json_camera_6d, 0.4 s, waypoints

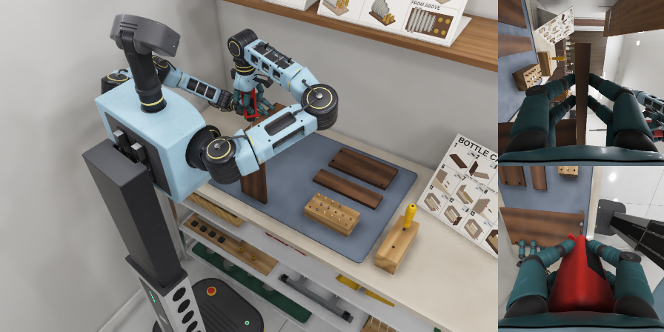R 2 -190 1367, 8 70 71, -54 63 -56, 15, tips 20 -15 128, 19 16 129, -19 18 129, -19 -18 130. L 76 -196 1616, 81 32 -50, -13 -73 -67, 9, tips 19 13 130, 19 -12 130, -19 -12 130, -19 12 130. Base. Camera 1291, -8 -70 -71
{"right": {"position": [0.002, -0.190, 1.367], "rotation": [0.835, 0.339, -0.433, -0.544, 0.627, -0.558], "gripper": 0.015, "thumb": [0.020, -0.015, 0.128], "index": [0.019, 0.016, 0.129], "middle": [-0.019, 0.018, 0.129], "ring": [-0.019, -0.018, 0.130]}, "left": {"position": [0.076, -0.196, 1.616], "rotation": [0.578, -0.604, 0.548, -0.127, -0.730, -0.671], "gripper": 0.009, "thumb": [0.019, 0.013, 0.130], "index": [0.019, -0.012, 0.130], "middle": [-0.019, -0.012, 0.130], "ring": [-0.019, 0.012, 0.130]}, "base": [0.000, 0.000, 0.000]}

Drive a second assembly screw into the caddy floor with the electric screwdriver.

{"right": {"position": [0.013, -0.181, 1.363], "rotation": [0.835, 0.334, -0.438, -0.544, 0.625, -0.561], "gripper": 0.000, "thumb": [0.018, 0.014, 0.111], "index": [0.019, -0.027, 0.096], "middle": [-0.013, -0.027, 0.095], "ring": [-0.019, 0.027, 0.095]}, "left": {"position": [0.074, -0.209, 1.603], "rotation": [0.568, -0.668, 0.482, -0.188, -0.675, -0.714], "gripper": 0.000, "thumb": [0.018, -0.018, 0.111], "index": [0.019, 0.032, 0.093], "middle": [-0.019, 0.032, 0.091], "ring": [-0.020, -0.031, 0.092]}, "base": [0.000, 0.000, 0.000]}
